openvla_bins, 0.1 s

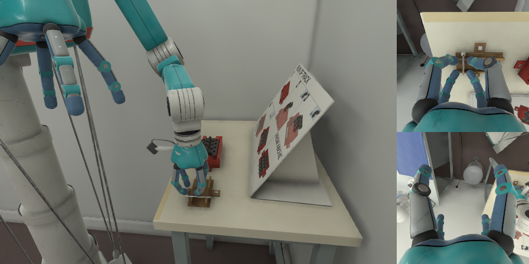R -168 -36 294, 8 97 22, 77 -20 60, 126, tips 0 -73 123, 72 0 123, 0 72 123, -72 0 123. L -16 136 597, 5 90 42, -59 -31 74, 25, tips 0 19 123, 19 0 123, 0 -19 123, -20 0 123. Base. Camera 426, -5 -90 -43

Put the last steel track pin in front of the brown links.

128 128 128 128 128 128 255 128 128 128 128 128 128 128 128 128 128 128 128 128 128 128 128 128 128 52 128 128 128 128 128 128 128 128 128 128 128 128 128 128 128
